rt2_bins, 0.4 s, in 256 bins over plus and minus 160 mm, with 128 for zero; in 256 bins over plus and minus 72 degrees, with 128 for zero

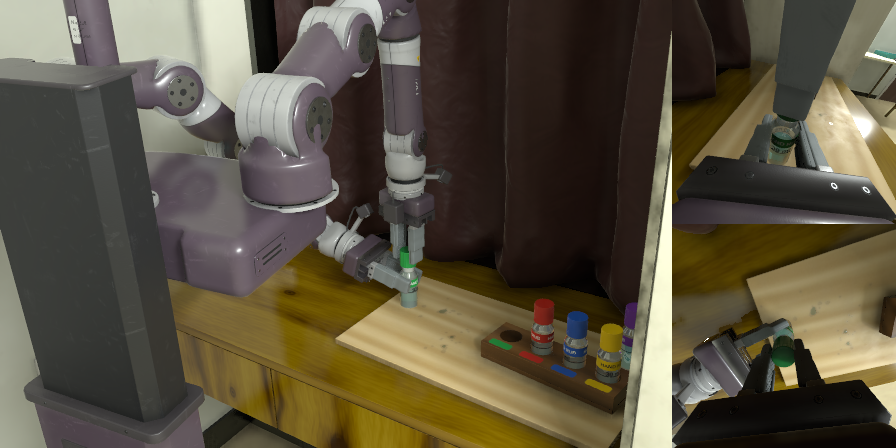R 413 -207 123, -1 0 -100, -31 -95 0, 29. L 414 -209 66, -11 -96 -26, -99 12 0, 33. Base. Camera -734 -704 770, 79 44 -42, 46 -88 -6

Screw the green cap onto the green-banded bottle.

0 128 129 125 128 128 128 189 128 128 128 128 128 128 172 128 128 128
